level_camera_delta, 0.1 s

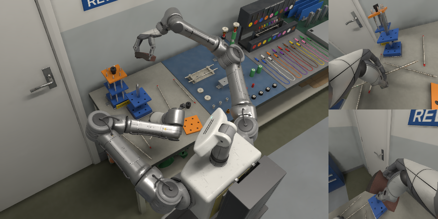R -95 981 1121, -19 83 -53, -94 0 34, 36, tips 13 20 135, 25 73 136, 7 71 136, -11 74 132. L -9 1272 925, 10 98 20, 90 0 -44, 0, tips 18 -42 121, 20 -59 122, 7 -49 67, -11 -47 60. Base. Camera 1362, 1 78 63, 100 -1 0

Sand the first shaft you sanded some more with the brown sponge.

R515545525483499506485t501509500i500497499m500496499r500498500 L472457520502496499500t502481490i503518488m500500500r500499500 B500500500
